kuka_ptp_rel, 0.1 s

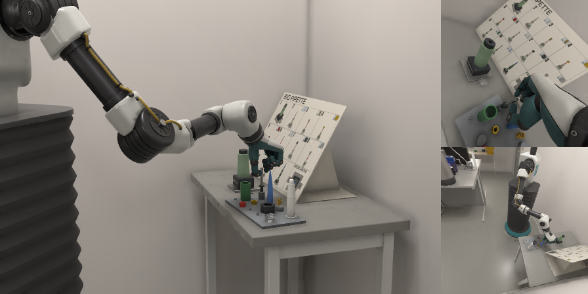R joints 8 35 86 24 -52 15, 501 -483 76, 9 -3 -100, 96 -25 10, 8, tips 17 31 106, 18 63 107, 6 43 74, -10 40 66, -21 39 59. Torso joints 388. Base. Camera -945 -1038 468, 89 42 -20, 43 -90 -1

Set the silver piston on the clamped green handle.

PTP_REL {A1 0.06, A2 -0.03, A3 -0.19, A4 0.03, A5 0.11, A6 -0.11}
GRIP(5.8)
SET_thumb({thumb_x 0.0, thumb_y 2.2, thumb_z 1.6})
SET_index({index_x 0.0, index_y -0.3, index_z 1.6})
SET_middle({middle_x 0.0, middle_y -0.1, middle_z 1.2})
SET_ring({ring_x 0.0, ring_y 0.1, ring_z 1.6})
SET_little({little_x -0.2, little_y -0.2, little_z 1.7})
